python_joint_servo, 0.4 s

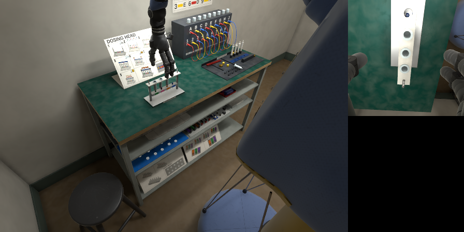R joints 121 14 -122 105 -60 22 3, 722 15 994, 0 -1 -100, -100 7 0, 123, tips 0 -75 176, 15 70 178, -15 71 178. Torso joints 668. Base. Camera 25 554 1474, 54 -49 -68, -67 -74 -1
arm.servo_j([2.103, 0.246, -2.138, 1.841, -1.044, 0.384, 0.052])
arm.gripper.move(0.123)
arm.move_thumb(0.000, -0.075, 0.176)
arm.move_index(0.015, 0.070, 0.178)
arm.move_middle(-0.015, 0.071, 0.178)
torso.move(0.668)
base.move(0.000, 0.000, 0.000)

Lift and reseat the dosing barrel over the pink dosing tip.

arm.servo_j([2.094, 0.245, -2.136, 1.837, -1.038, 0.378, 0.054])
arm.gripper.move(0.094)
arm.move_thumb(0.000, -0.062, 0.176)
arm.move_index(0.015, 0.051, 0.178)
arm.move_middle(-0.015, 0.052, 0.178)
